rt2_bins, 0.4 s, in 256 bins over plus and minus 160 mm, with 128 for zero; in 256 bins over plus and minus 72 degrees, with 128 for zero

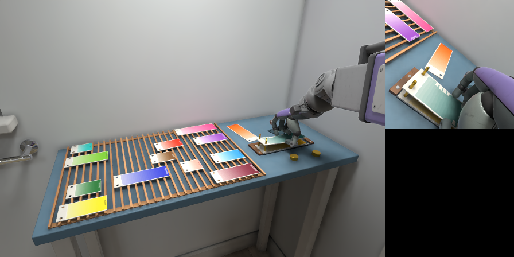R 659 -260 25, 0 3 -100, 100 1 0, 18, tips 17 22 104, 16 76 106, 7 35 82, -8 30 75, -18 32 67. Base. Camera 142 208 396, 84 -29 -45, -33 -95 -1

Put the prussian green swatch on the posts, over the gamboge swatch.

0 128 128 121 128 128 128 210 128 128 128 128 128 128 128 128 128 128 128 128 128 128 128 128 128 128
